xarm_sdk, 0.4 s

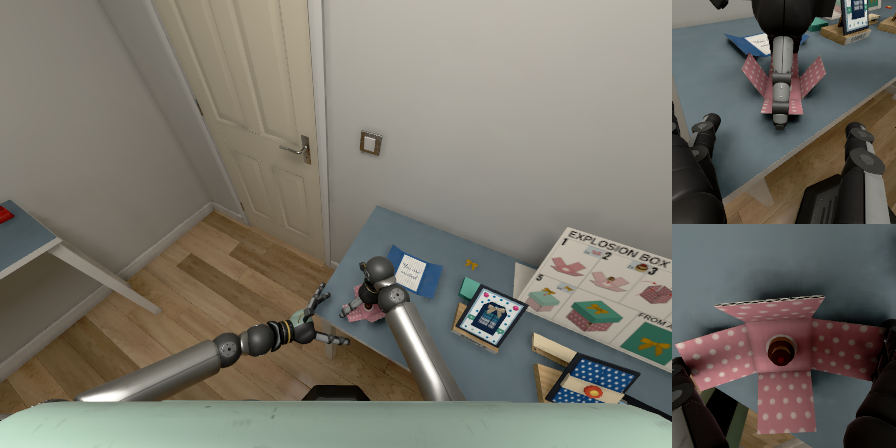R 431 -111 15, 1 0 -100, 39 -92 0, 126, tips 0 -99 129, 23 94 134, 0 94 134, -23 94 134. L 376 4 50, 38 -84 -39, -92 -39 -4, 126, tips 0 76 145, 23 -103 129, 0 -74 147, -23 -102 129. Base. Head 0 50. Camera 130 1 798, 64 0 -77, 0 -100 0
right.set_servo_cartesian([430.7, -111.0, 14.7, 180.0, -0.5, 23.1])
right.set_gripper_position(850)
right.move_thumb(0.0, -98.8, 128.6)
right.move_index(23.0, 93.7, 134.0)
right.move_middle(0.0, 93.9, 133.9)
right.move_ring(-23.0, 94.0, 133.7)
left.set_servo_cartesian([375.7, 4.4, 49.5, -173.5, -66.7, -72.9])
left.set_gripper_position(850)
left.move_thumb(0.0, 76.3, 145.2)
left.move_index(23.0, -102.5, 128.9)
left.move_middle(0.0, -74.2, 146.6)
left.move_ring(-23.0, -102.3, 129.2)
base.move(0.0, 0.0, 0.0)
head.move(0.1, 50.1)

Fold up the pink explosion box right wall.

right.set_servo_cartesian([429.9, -110.5, 20.0, 180.0, -0.3, 23.2])
right.move_thumb(0.0, -89.2, 135.1)
right.move_index(23.0, 91.0, 135.9)
right.move_middle(0.0, 91.7, 135.6)
right.move_ring(-23.0, 91.4, 135.6)
left.set_servo_cartesian([376.0, 4.3, 49.4, -173.6, -66.7, -72.9])
left.move_thumb(0.0, 76.1, 145.3)
left.move_index(23.0, -102.2, 129.1)
left.move_middle(0.0, -73.9, 146.9)
left.move_ring(-23.0, -102.2, 129.5)
